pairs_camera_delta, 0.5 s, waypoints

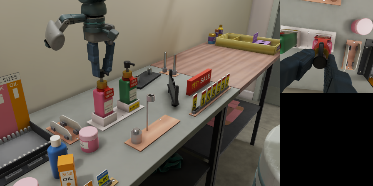R -136 -67 797, -1 90 43, -76 27 -58, 23. Camera 474, -1 -90 -43

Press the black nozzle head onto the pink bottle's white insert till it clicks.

position x=+0 y=-2 z=-1 rotation rx=+0.1 ry=+0.8 rz=-0.2 grip=-12
